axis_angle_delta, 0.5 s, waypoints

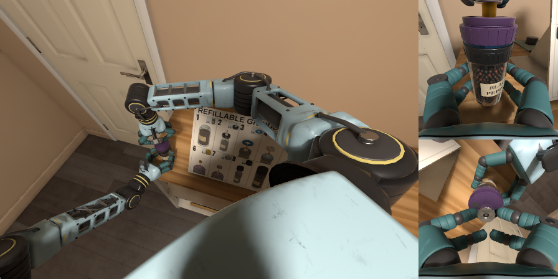R 514 -77 1016, 5 -1 -100, 21 98 0, 25, tips 18 -22 108, 19 19 109, -19 10 103, -19 -10 104. L 494 -76 931, 47 -87 -17, -88 -48 0, 49, tips 18 32 131, 19 -33 131, -19 -34 131, -19 33 131. Base. Head -35 57. Camera 113 -40 1555, 45 -31 -84, -57 -82 0

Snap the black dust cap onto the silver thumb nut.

right position: -0.1 0.0 1.7; rotation: -0.36 -0.19 -0.91 0.2; gripper: 6.1; thumb: 0.0 -1.7 1.2; index: 0.0 1.9 1.2; middle: 0.0 2.8 1.8; ring: 0.0 -2.8 1.8
left position: 0.0 -0.1 -0.1; rotation: 0.96 -0.24 0.13 0.4; gripper: 3.4; thumb: 0.1 -3.2 -1.0; index: -0.2 5.0 -2.6; middle: -0.2 5.1 -2.6; ring: -0.2 -5.0 -2.9
base: 0.0 0.0 0.1
head: 0.1 -0.1
